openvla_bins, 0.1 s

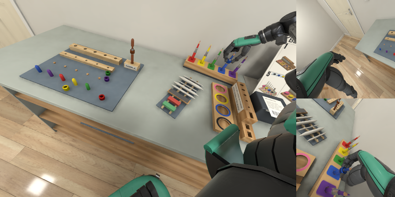R 436 -207 619, -6 58 81, -86 -44 25, 15, tips 16 31 124, 24 61 125, 7 61 125, -10 43 56, -22 42 51. L -437 -161 -46, -12 64 76, 75 56 -35, 96, tips 15 12 123, 21 -106 124, 4 -106 125, -13 -107 122, -28 -104 102. Base. Head -32 39. Camera 1204, 12 -64 -76

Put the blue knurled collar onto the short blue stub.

128 128 128 128 129 129 1 128 128 128 128 128 128 128 128 128 128 128 128 128 128 128 128 128 128 128 128 128 255 128 128 128 128 128 128 128 128 128 128 128 128 128 128 128 128 128 128 128 128
